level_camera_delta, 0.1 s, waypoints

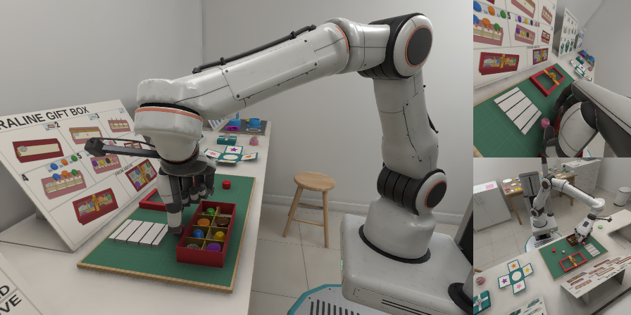R -118 309 448, 0 100 0, -7 0 100, 23, tips 24 36 155, 24 97 157, 8 61 105, -14 57 93, -30 56 84. Base. Camera 358, 1 33 94, 100 -3 0

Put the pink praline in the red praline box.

R500515500500501500499t500500500i499500500m500500500r500500500l500500500 B500500500
